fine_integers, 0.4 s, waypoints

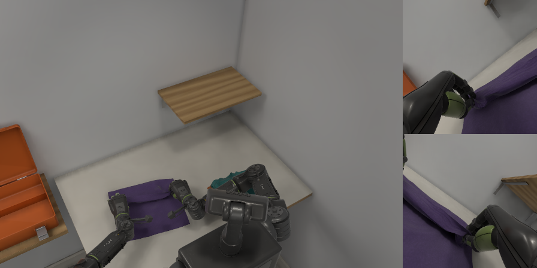R 545 -86 29, 60 -3 -80, 80 -5 60, 0, tips 16 39 125, 21 51 126, 4 46 125, -13 47 122, -28 49 110. L 598 142 33, 60 -13 -79, -77 17 -62, 0, tips 14 -46 121, 22 -57 125, 4 -55 123, -13 -53 122, -28 -55 109. Base. Camera -386 420 1429, 59 -41 -70, -54 -84 5
54493,-8584,2892,18976,17936,6111,0,1637,3891,12475,2082,5084,12579,420,4612,12506,-1273,4694,12185,-2757,4917,10954,59787,14177,3273,-16549,20515,-7103,0,1396,-4648,12100,2192,-5710,12490,441,-5484,12317,-1253,-5325,12155,-2796,-5548,10936,0,0,0

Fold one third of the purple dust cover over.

54677,-8689,2866,18980,17949,6101,0,1772,6116,11534,1957,3721,12063,481,4114,12234,-1272,4663,12183,-2750,4959,10914,59979,14171,3237,-16558,20519,-7086,0,1702,-5580,11648,1998,-4763,12182,447,-5443,12297,-1254,-5320,12157,-2790,-5544,10937,2,20,-3
